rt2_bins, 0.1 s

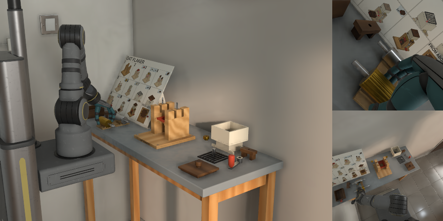R 312 263 27, 0 0 -100, 100 3 0, 46, tips 13 10 104, 17 68 105, 3 69 105. Base. Camera -492 -1412 610, 54 79 -28, 83 -56 -1

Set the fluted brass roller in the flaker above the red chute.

0 128 128 128 128 128 128 177 128 129 128 128 126 128 128 126 128 128 128 128
